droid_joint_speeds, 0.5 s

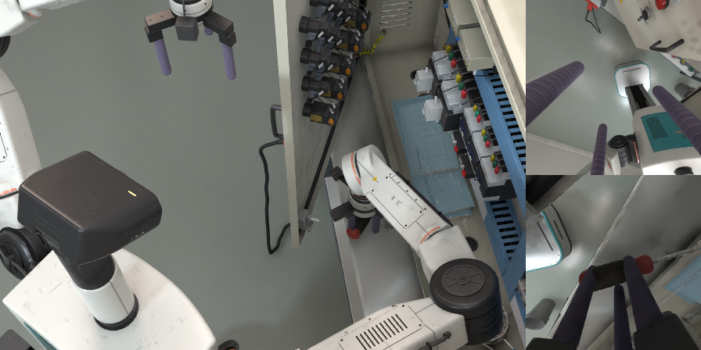R joints 96 31 66 96 68 78 97, 616 -90 56, 6 1 -100, 82 57 6, 45. L joints 153 40 65 94 7 -134 100, 480 185 565, 0 0 -100, 0 -100 0, 116. Torso joints 704. Camera -112 -502 1557, 39 38 -84, 62 -78 -7

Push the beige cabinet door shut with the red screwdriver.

[-0.04, 0.36, -0.05, 0.80, -0.71, -0.01, 1.27, 0.70, -0.01, 0.01, 0.00, 0.01, -0.02, 0.01, -0.01, 0.00, 0.006]
